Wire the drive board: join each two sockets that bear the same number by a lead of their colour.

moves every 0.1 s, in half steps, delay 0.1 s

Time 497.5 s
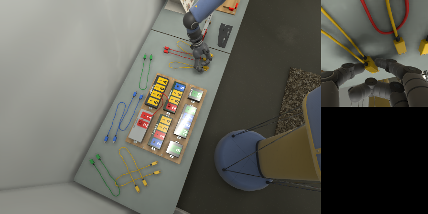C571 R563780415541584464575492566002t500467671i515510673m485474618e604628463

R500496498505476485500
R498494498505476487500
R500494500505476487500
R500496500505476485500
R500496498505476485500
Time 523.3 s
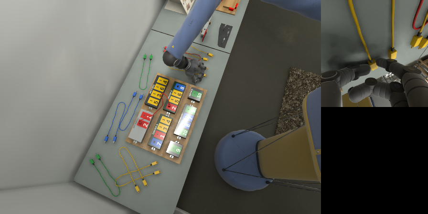C571 R557782401565576507543456579000t500481666i515512675m485474618e562632432

R504480501498500502500
R507460507495500503500t500499500
R512442518493502506500t500498500
R519446533495506503500
R526468546498510500500
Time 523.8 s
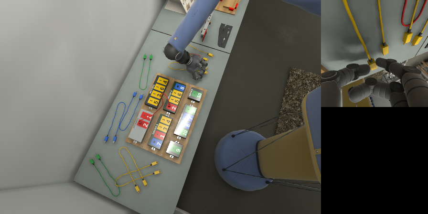C571 R559774405563578504545460580000t500479666i515511675m485474618e567627438

R523496544502510498500e522496518
R515514532504506497500t500501499
R505518515504502497500
hold
hold
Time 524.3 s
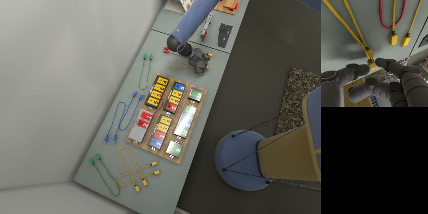C571 R562774413564577501549458576000t500479665i515510675m485474618e572625444

hold
hold
hold
R501502504500502502500
R500506508501502504500
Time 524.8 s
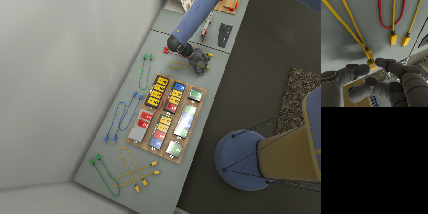C571 R562774413564577501549458576000t500479665i515510675m485474618e573625444

hold
R500500500
hold
hold
R502502498500494500500
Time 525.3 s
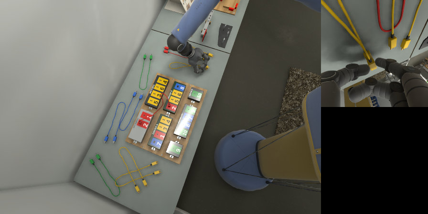C571 R562776415563578501550459576000t500479665i515510675m485474618e573625444

R502508498500488500500
R502510498501490496500
R500506498504494489500
R500504498507496486500
R501504496507496486500
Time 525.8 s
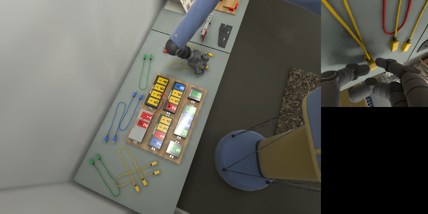C571 R562778415566575506543455579000t500479665i515510675m485474618e569628440

R504506497507496486500
R504506497507496486500
R501506496507496486500t500501501e452526443
R504508497505496487500
R504506499504498491500
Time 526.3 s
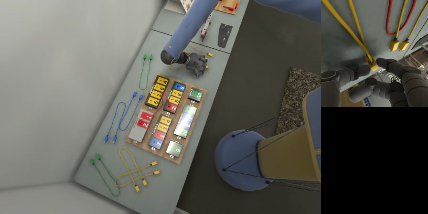C571 R562779414574566513535446577000t500481664i515512676m485474618e559633429

Rt500498502
Rt500499500i500496499
hold
hold
R502492498
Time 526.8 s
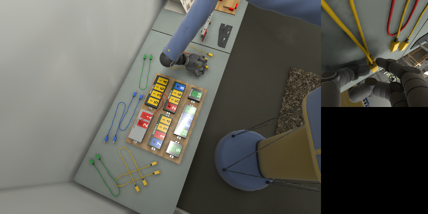C571 R562780415576564514533445577000t500480665i515511675m485474618e556635425

R502486498
R502480498t500501500e493492495
R502478498e493490495
R502484498
Rt500501500
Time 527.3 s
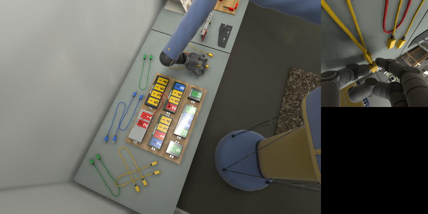C571 R562777415576563514533444576000t500479665i515510675m485474618e556632425

R504496497
hold
R502494498
R502486498
R502478498
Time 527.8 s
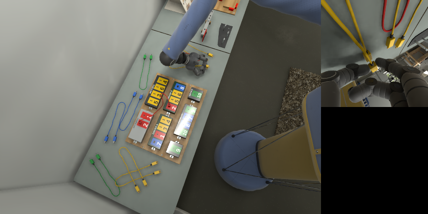C571 R562776414576563514533444576000t500479665i515510675m485474618e556632426

R502482498
hold
R504496499
hold
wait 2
Rt500489504i500484492
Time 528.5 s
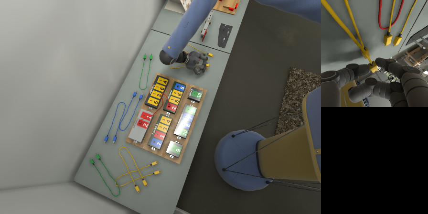C571 R562774415576563514533444576000t500479665i515510675m485474618e556630427

Rt500485503
Rt500485502
Rt500491499
Rt500501497
Rt500508497i500495497
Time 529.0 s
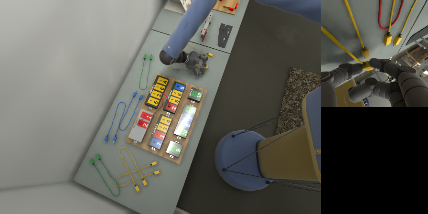C571 R562774415576563514533444576000t500463668i515497669m485474618e556630427

hold
hold
Ri500495497
Rt500504499
hold
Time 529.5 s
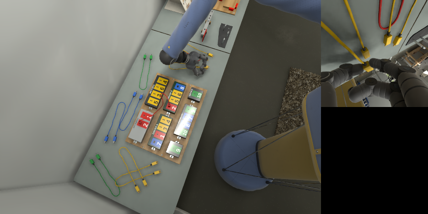C571 R562774415576563514533444576000t500466667i515497669m485474618e556630427

hold
R502490498
R502484498
R502484498
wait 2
Rt500503499i499494496
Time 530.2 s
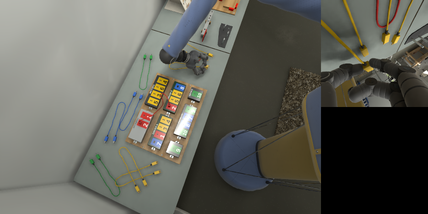C571 R562772415576563514533444576000t500466667i515497669m485474618e557628428

Rt500506503i500493492
Rt500521502i500489490
Rt500521501
hold
Rt500514496i500484489
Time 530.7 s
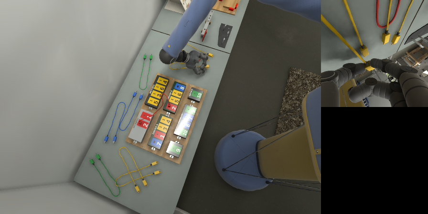C571 R562772414576563514533444576000t500471672i515501668m485474618e557628427

Ri500482488
hold
hold
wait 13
R502464498507508503500e504476507
R499430496514520507500e513444524
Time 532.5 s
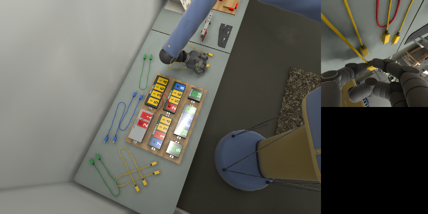C571 R562772414576563514533444576000t500473673i515502669m485474618e557628427

R494416491523534512500e528434537
R493422487527546513500e537444543
R486432482531550512500e534456536
R480442480531552510500e520450520
R477456476530552508500e517466515
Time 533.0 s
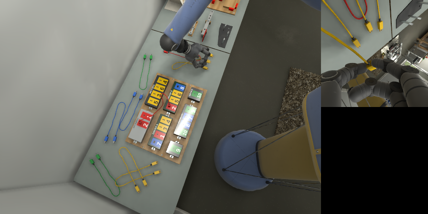C571 R560754412572569504559436550000t500473673i515502669m485474618e565612438

R472462473528554509500e527480523
R474468471528556507500e529498523
R476474472526556505500e529502523
R476480472525556503500e524506518
R474484471525556501500
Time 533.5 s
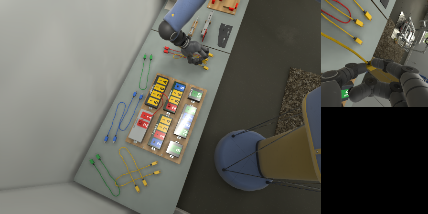C571 R552746405565575490575434499000t500473673i515502669m485474618e572606444

R474486473524556499500
R476492472522556498500
R476492472522558498500
R476494472522558496500
R476496474519558494500
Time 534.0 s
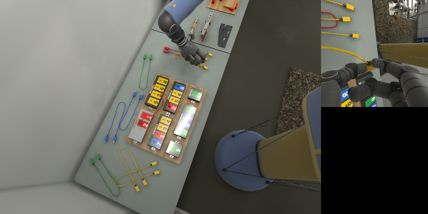C571 R545743398557578476562440449000t500473673i515502669m485474618e580609450

R476496472519558492500
R476496474517558492500e526516517
R478496474516558491500e524516518
R478496474516558489500e528518517
R478496474514558489500e528522517
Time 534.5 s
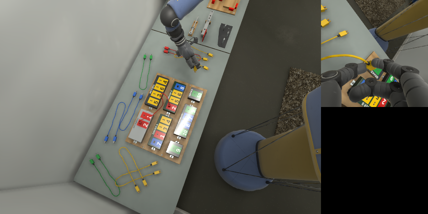C571 R538743391547580463522449417000t500473673i515502669m485474618e587613455

R479496476514560487500e530520516
R479494476511560485500e532526516
R478502474511558485500e531534514
R478498474509558486500
R478496474509558484500
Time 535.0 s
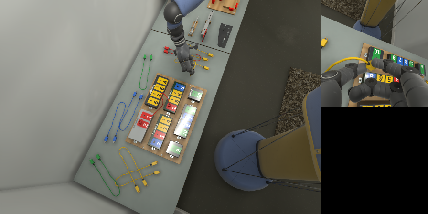C571 R532743385534581452471461413000t500473673i515502669m485474618e594619459

R478496474507560482500
R478498474506560480500
R478498474504558481500
R478498472502558481500
R478498474502558481500e520518510
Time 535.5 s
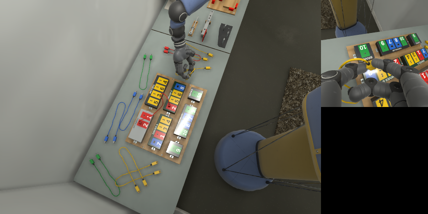C571 R525743378521580444426476438000t500473673i515502669m485474618e601625462

R478500474500558480500e520514508
R476500472500556480500
R476504470498556478500
R474506471496558478500
R475510468495558476500
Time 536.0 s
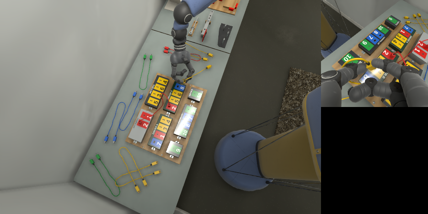C571 R518744371506579438402494482000t500473673i515502669m485474618e606629464

R476512470493556477500
R475518468493556477500
R476524470491556477500e506524499
R476532472489556478500
R478542474489556478500
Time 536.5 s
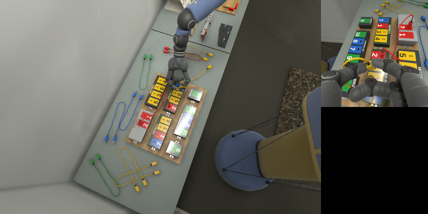C571 R511749363491576436406516532000t500473673i515502669m485474618e608635464

R485554478490548482500
R491560484491540486500
R496554491494524491500
R499540496498508498500
R502522498
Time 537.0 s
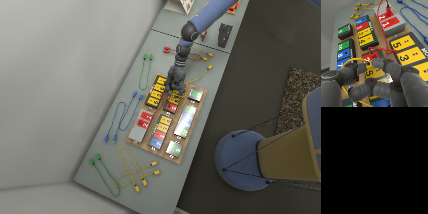C571 R506762358479574436429534561000t500473673i515502669m485474618e608645462

R504508497
hold
hold
hold
hold
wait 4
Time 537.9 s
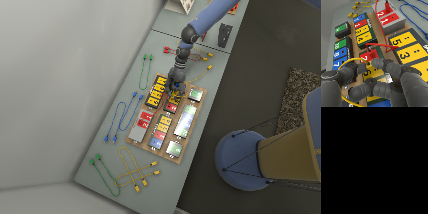C571 R506765358478573435428533562000t500473673i515502669m485474618e608647462

hold
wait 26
R500502502500502500500
R499508504498504500500
R498510502
R500508500e495504497
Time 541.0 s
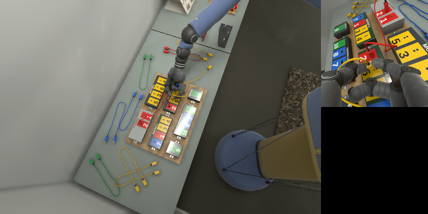C571 R506767359478573435429534562000t500473673i515502669m485474618e609647462

R504506497e493500497
hold
R501496496500500502500
R502496498
hold
